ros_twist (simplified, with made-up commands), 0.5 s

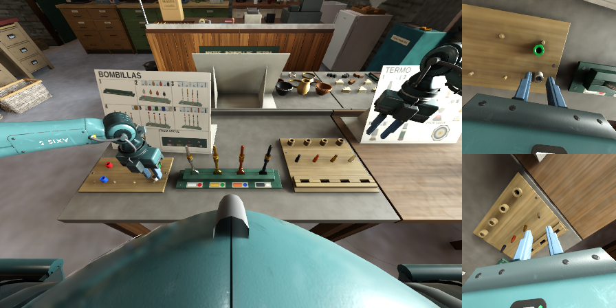R 477 -467 160, 0 0 -100, -50 -86 0, 28. L 396 271 36, 0 0 -100, -9 -100 0, 30. Base. Head 0 50. Camera 106 0 492, 64 0 -77, 0 -100 0

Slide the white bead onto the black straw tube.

right_twist: {linear: {x: 0.000, y: 0.000, z: 0.000}, angular: {x: 0.00, y: 0.00, z: 0.00}}
right_gripper: {position: 0.028}
left_twist: {linear: {x: -0.001, y: 0.000, z: -0.022}, angular: {x: 0.00, y: 0.00, z: 0.00}}
left_gripper: {position: 0.030}
cmd_vel: {linear: {x: 0.000, y: 0.000}, angular: {z: 0.000}}
head: {pan: 0.00, tilt: 0.00}
